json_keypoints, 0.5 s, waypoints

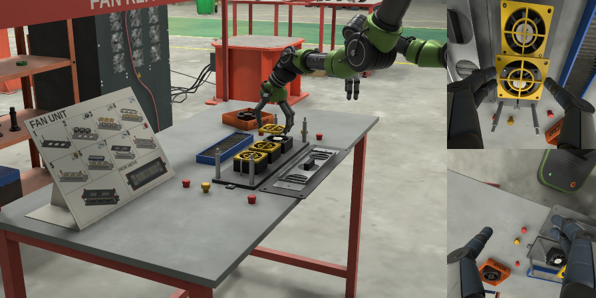R 410 -345 177, 0 0 -100, -42 91 0, 97, tips 0 -58 146, 12 56 147, -12 57 147. L 582 -71 101, 0 0 -100, 100 0 0, 75, tips 0 45 145, 12 -47 147, -12 -47 147. Base. Camera -133 1615 647, 45 -83 -32, -88 -47 -1
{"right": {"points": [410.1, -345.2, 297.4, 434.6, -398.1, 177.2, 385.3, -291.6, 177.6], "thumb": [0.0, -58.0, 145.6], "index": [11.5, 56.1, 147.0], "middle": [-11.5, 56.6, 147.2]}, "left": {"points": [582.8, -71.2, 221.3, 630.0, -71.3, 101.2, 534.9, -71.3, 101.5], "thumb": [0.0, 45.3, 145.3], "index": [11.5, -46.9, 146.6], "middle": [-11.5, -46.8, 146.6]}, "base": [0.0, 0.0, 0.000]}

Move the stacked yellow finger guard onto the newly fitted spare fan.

{"right": {"points": [410.2, -345.6, 297.2, 435.0, -398.9, 177.0, 385.3, -291.7, 177.3], "thumb": [0.0, -58.5, 145.5], "index": [11.5, 56.5, 147.0], "middle": [-11.5, 56.8, 147.1]}, "left": {"points": [582.6, -106.3, 198.9, 622.3, -106.5, 78.8, 542.2, -106.5, 79.0], "thumb": [0.0, 33.6, 144.4], "index": [11.5, -37.3, 145.8], "middle": [-11.5, -36.2, 145.8]}}
